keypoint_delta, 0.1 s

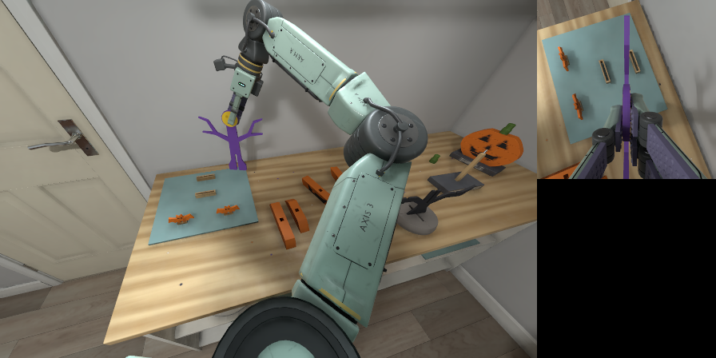R -112 243 537, -41 91 5, 10 -1 100, 5. Base. Head 12 43. Camera 550, 0 68 73, 100 0 0

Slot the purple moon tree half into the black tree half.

R552484481502501516505501504 B500500500 E501500
